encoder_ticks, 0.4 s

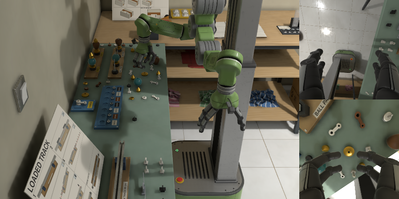R joints -6 -36 44 99 128 137 -93, 340 -168 56, 0 0 -100, -67 -74 1, 34, tips 18 -25 131, 18 25 130, -18 26 130, -18 -25 131. L joints 94 -31 93 55 111 159 -160, 54 565 210, 0 0 -100, 100 7 0, 126, tips 18 74 147, 18 -74 147, -18 -74 147, -18 74 147. Torso joints 743. Base. Camera 305 1602 1016, 0 -83 -56, -100 0 -1
1975,1638,2548,3178,3503,3609,988,34,18,-25,131,18,25,130,-18,26,130,-18,-25,131,3121,1697,3103,2671,3311,3851,232,126,18,74,147,18,-74,147,-18,-74,147,-18,74,147,743,0,0,2048

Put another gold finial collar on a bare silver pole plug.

1976,1674,2467,3164,3573,3506,1056,34,18,-25,131,18,25,130,-18,26,130,-18,-25,130,3121,1697,3103,2671,3311,3851,232,126,18,74,147,18,-74,147,-18,-74,147,-18,74,147,743,0,0,2048
